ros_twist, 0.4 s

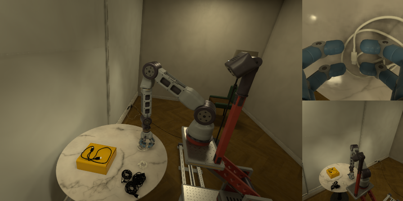R 575 -105 24, -12 0 -99, 99 -2 -12, 19, tips 19 -18 130, 18 18 130, -18 17 131, -18 -18 130. Base. Camera 499 826 835, 8 -92 -39, -99 -13 9

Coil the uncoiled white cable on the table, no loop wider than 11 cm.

twist: {linear: {x: 0.022, y: 0.016, z: 0.166}, angular: {x: -0.05, y: -0.20, z: 0.05}}
gripper: {position: 0.019}
thumb: {thumb_x: 0.000, thumb_y: 0.000, thumb_z: 0.000}
index: {index_x: 0.000, index_y: 0.000, index_z: 0.000}
middle: {middle_x: 0.000, middle_y: 0.000, middle_z: 0.000}
ring: {ring_x: 0.000, ring_y: 0.000, ring_z: 0.000}
cmd_vel: {linear: {x: 0.000, y: 0.000}, angular: {z: 0.000}}
